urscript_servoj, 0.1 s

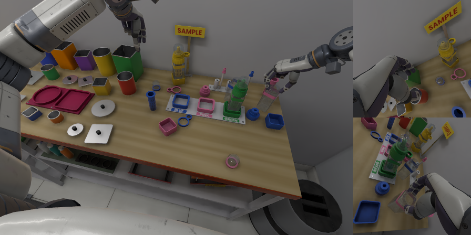R joints 90 40 -93 58 122 -66 -59, 673 -248 116, 0 0 -100, 34 94 0, 32, tips 15 23 124, 24 69 126, 6 70 125, -10 40 63, -21 39 57. L joints 88 48 -68 91 60 -87 48, 650 279 243, 0 1 -100, -99 -17 0, 48, tips 15 -15 124, 24 -78 125, 6 -79 125, -10 -40 66, -21 -39 59. Torso joints 646. Base. Camera 123 17 531, 60 14 -79, 23 -97 0
servoj([1.5669, 0.7042, -1.6151, 1.0179, 2.1347, -1.1602, -1.0345]) # right
rq_move(171) # right
set_thumb([0.015, 0.023, 0.124]) # right
set_index([0.024, 0.069, 0.126]) # right
set_middle([0.006, 0.070, 0.125]) # right
set_ring([-0.010, 0.040, 0.063]) # right
set_little([-0.021, 0.039, 0.057]) # right
servoj([1.5359, 0.8364, -1.1847, 1.5955, 1.0501, -1.5159, 0.8416]) # left
rq_move(127) # left
set_thumb([0.015, -0.015, 0.124]) # left
set_index([0.024, -0.078, 0.125]) # left
set_middle([0.006, -0.079, 0.125]) # left
set_ring([-0.010, -0.040, 0.066]) # left
set_little([-0.021, -0.039, 0.059]) # left
set_torso([0.646])
set_base([0.000, 0.000, 0.0000])

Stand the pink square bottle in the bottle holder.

servoj([1.5776, 0.7057, -1.6118, 1.0205, 2.1328, -1.1705, -1.0263]) # right
rq_move(210) # right
set_thumb([0.018, 0.050, 0.116]) # right
set_index([0.022, 0.053, 0.121]) # right
set_middle([0.006, 0.056, 0.120]) # right
set_ring([-0.010, 0.040, 0.061]) # right
set_little([-0.020, 0.039, 0.056]) # right
servoj([1.5359, 0.8371, -1.1845, 1.5964, 1.0501, -1.5160, 0.8420]) # left
set_thumb([0.015, -0.015, 0.125]) # left
set_ring([-0.010, -0.040, 0.065]) # left
set_base([0.000, 0.000, 0.0001])
